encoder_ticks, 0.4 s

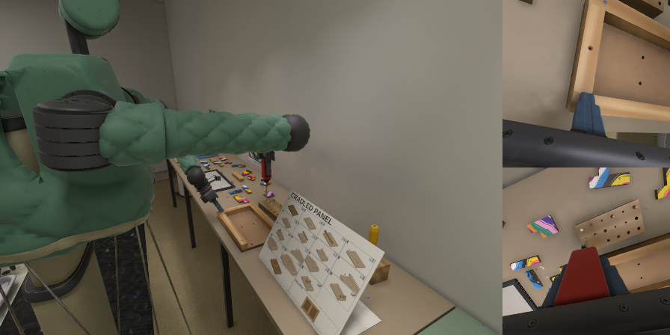R joints 83 -10 -102 71 86 -78 81, 699 371 1003, -1 0 -100, 3 -100 0, 42. L joints 59 77 -115 136 6 -47 104, 438 331 854, 47 -18 -86, 9 -96 25, 0. Torso joints 851. Base. Camera 250 -824 1515, 27 89 -36, 95 -31 -3
2988,1934,892,2859,3030,1161,2969,42,2718,2924,739,3591,2115,1514,3229,0,851,0,0,2048

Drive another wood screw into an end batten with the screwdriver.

2974,1930,886,2849,3019,1170,2966,32,2717,2919,737,3584,2118,1515,3229,0,850,0,0,2048
